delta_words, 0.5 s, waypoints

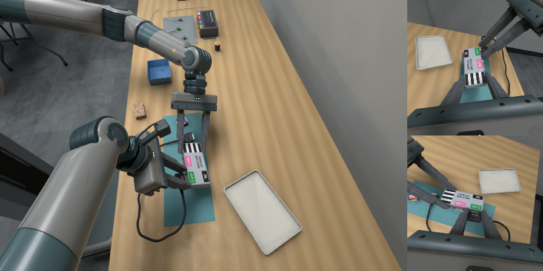R -67 525 205, 43 90 10, 28 -3 -96, 39. L -50 554 306, -7 65 -75, -93 -32 -18, 60. Camera 650, -2 84 54, 100 2 0

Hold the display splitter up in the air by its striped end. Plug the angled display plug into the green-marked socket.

R right 6 down 2 tipright 1 close 10 L left 6 up 3 near 2 tipnear 1 cw 3 close 10
